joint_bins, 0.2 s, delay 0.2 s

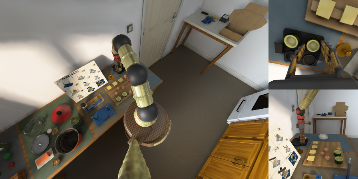R joints 26 48 26 66 0 40 -36, 661 -303 46, 0 0 -100, -18 98 0, 67. Torso joints 375. Base. Camera 22 140 986, 28 -33 -90, -75 -66 0

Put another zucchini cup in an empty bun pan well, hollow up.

123 108 137 150 128 117 133 129 128 128 128 128
